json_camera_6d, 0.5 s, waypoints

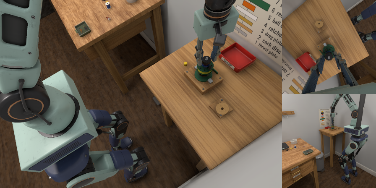R 227 -127 609, 19 45 87, -96 27 7, 39. Base. Camera 1479, -19 -45 -87
{"arm": {"position": [0.227, -0.127, 0.609], "rotation": [0.202, 0.850, -0.486, -0.961, 0.268, 0.070], "gripper": 0.039}, "base": [0.000, 0.000, 0.000]}

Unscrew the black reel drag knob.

{"arm": {"position": [0.227, -0.127, 0.609], "rotation": [-0.764, 0.626, -0.158, -0.617, -0.637, 0.462], "gripper": 0.039}, "base": [0.000, 0.000, 0.000]}
